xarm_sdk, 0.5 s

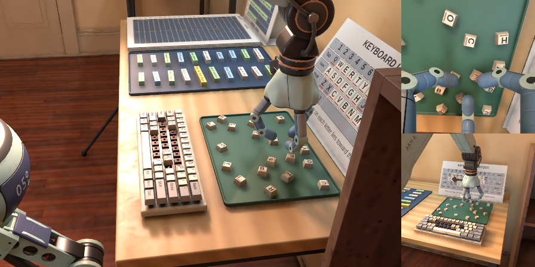R 549 -18 45, 0 0 -100, 92 -39 0, 30, tips 0 -23 133, 20 11 132, -20 11 133. Base. Camera 325 -637 480, 8 83 -55, 100 -9 1
arm.set_servo_cartesian([548.6, -17.9, 45.3, -180.0, -0.2, 67.0])
arm.set_gripper_position(179)
arm.move_thumb(0.0, -23.2, 132.7)
arm.move_index(19.9, 11.0, 132.4)
arm.move_middle(-20.0, 11.3, 132.9)
base.move(0.0, 0.0, 0.0)

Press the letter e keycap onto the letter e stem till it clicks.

arm.set_servo_cartesian([556.8, -21.8, 24.8, -180.4, 0.0, 69.5])
arm.set_gripper_position(178)
arm.move_thumb(0.0, -23.1, 132.7)
arm.move_index(20.1, 11.0, 132.3)
arm.move_middle(-20.1, 11.3, 132.8)
base.move(0.0, -0.1, 0.0)
